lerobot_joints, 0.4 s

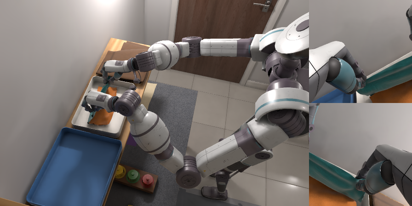R joints 72 14 -56 95 14 -84 59, 817 86 463, 38 6 -92, 93 -2 38, 0, tips 19 48 154, 30 63 155, 5 63 155. L joints 50 25 -11 102 25 -80 16, 822 270 479, 38 -7 -92, -92 2 -38, 0, tips 20 -48 153, 29 -58 153, 6 -61 153. Torso joints 569. Base. Camera 420 898 1522, 10 -57 -82, -97 -23 4
{"right_j1.pos": 71.5, "right_j2.pos": 14.4, "right_j3.pos": -56.1, "right_j4.pos": 94.6, "right_j5.pos": 13.7, "right_j6.pos": -84.2, "right_j7.pos": 58.5, "right_grip.pos": 0, "right_thumb_x.pos": 18.6, "right_thumb_y.pos": 48.2, "right_thumb_z.pos": 154.0, "right_index_x.pos": 29.8, "right_index_y.pos": 63.5, "right_index_z.pos": 155.1, "right_middle_x.pos": 4.6, "right_middle_y.pos": 63.1, "right_middle_z.pos": 155.3, "left_j1.pos": 50.5, "left_j2.pos": 24.8, "left_j3.pos": -10.7, "left_j4.pos": 101.7, "left_j5.pos": 24.6, "left_j6.pos": -80.1, "left_j7.pos": 15.6, "left_grip.pos": 0, "left_thumb_x.pos": 19.6, "left_thumb_y.pos": -47.5, "left_thumb_z.pos": 152.7, "left_index_x.pos": 29.2, "left_index_y.pos": -57.9, "left_index_z.pos": 153.3, "left_middle_x.pos": 5.6, "left_middle_y.pos": -61.3, "left_middle_z.pos": 153.2, "t1.pos": 568.7, "forward.pos": 0.0, "left.pos": 0.0, "turn_left.pos": 0.0}

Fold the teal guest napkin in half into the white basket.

{"right_j1.pos": 70.8, "right_j2.pos": 14.5, "right_j3.pos": -56.5, "right_j4.pos": 95.5, "right_j5.pos": 13.0, "right_j6.pos": -85.0, "right_j7.pos": 59.0, "right_grip.pos": 0, "right_thumb_x.pos": 25.5, "right_thumb_y.pos": 83.1, "right_thumb_z.pos": 139.6, "right_index_x.pos": 28.4, "right_index_y.pos": 40.9, "right_index_z.pos": 144.6, "right_middle_x.pos": 6.9, "right_middle_y.pos": 51.8, "right_middle_z.pos": 148.9, "left_j1.pos": 49.9, "left_j2.pos": 25.1, "left_j3.pos": -10.5, "left_j4.pos": 102.5, "left_j5.pos": 25.0, "left_j6.pos": -80.4, "left_j7.pos": 15.6, "left_grip.pos": 0, "left_thumb_x.pos": 25.0, "left_thumb_y.pos": -75.9, "left_thumb_z.pos": 141.3, "left_index_x.pos": 28.5, "left_index_y.pos": -40.5, "left_index_z.pos": 145.1, "left_middle_x.pos": 6.5, "left_middle_y.pos": -53.6, "left_middle_z.pos": 149.1, "t1.pos": 568.7, "forward.pos": 0.0, "left.pos": -0.1, "turn_left.pos": 0.0}
